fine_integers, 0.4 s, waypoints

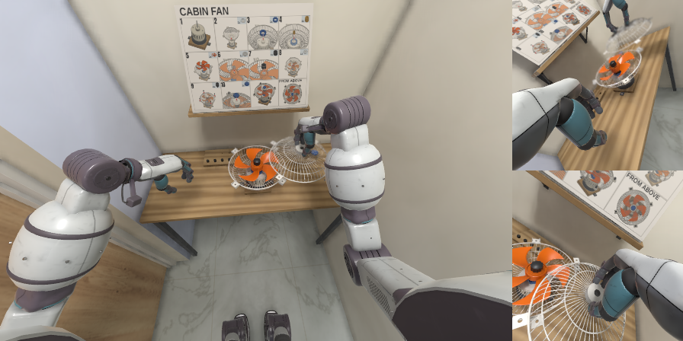R 619 -235 263, 2 3 -100, 100 5 2, 40, tips 21 27 153, 33 88 155, 9 87 155. L 512 235 227, 14 1 -99, -75 65 -10, 38, tips 21 -29 153, 34 -88 155, 9 -87 154. Base. Head -5 51. Camera 141 -7 732, 62 -6 -78, -9 -100 0
61944,-23450,26253,-21616,-22699,-479,4006,2149,2703,15318,3337,8754,15465,871,8744,15462,51218,23498,22653,-12622,27338,-751,3840,2131,-2853,15331,3420,-8756,15467,899,-8709,15425,0,0,0,-900,8943

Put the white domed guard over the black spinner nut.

62531,-13283,26693,-21320,-22970,-528,2511,2159,4402,14921,3240,7887,15279,831,7989,15211,51206,23502,22667,-12620,27338,-780,3849,2121,-2882,15326,3417,-8759,15465,921,-8737,15496,6,-3,-4,-890,8943
